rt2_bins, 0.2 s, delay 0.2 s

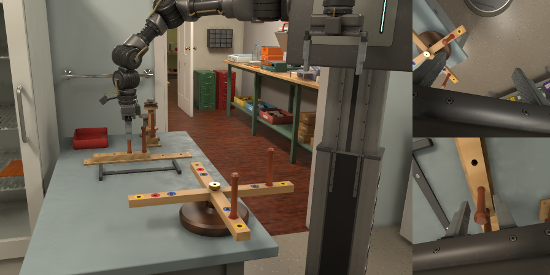R 218 -728 917, 0 0 -100, -71 -70 0, 39. L 318 -1 1215, 0 0 -100, 0 100 0, 110. Base. Camera 1265 197 1300, -84 -48 -27, -50 87 1

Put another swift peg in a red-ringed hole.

0 128 128 128 128 128 128 165 128 128 128 128 128 128 0 128 128 128
